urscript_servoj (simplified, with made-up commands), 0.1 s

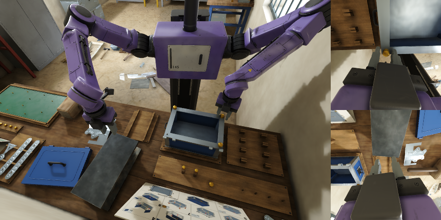R joints 147 41 29 95 -24 -88 52, 520 -301 242, 0 0 -100, -1 -100 0, 33. L joints 154 39 27 140 -48 -60 58, 337 184 138, 0 0 -100, -39 -92 0, 33. Torso joints 718. Base. Camera 815 -25 765, -62 -10 -78, -10 99 -4
right: servoj([2.5706, 0.7092, 0.4990, 1.6662, -0.4251, -1.5418, 0.9141])
right: rq_move(166)
left: servoj([2.6809, 0.6808, 0.4789, 2.4393, -0.8322, -1.0557, 1.0194])
left: rq_move(165)
set_torso([0.718])
set_base([0.000, 0.000, 0.0000])

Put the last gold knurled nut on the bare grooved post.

left: servoj([2.7004, 0.6863, 0.4871, 2.4384, -0.8011, -1.0772, 1.0133])
set_base([0.000, 0.000, -0.0002])
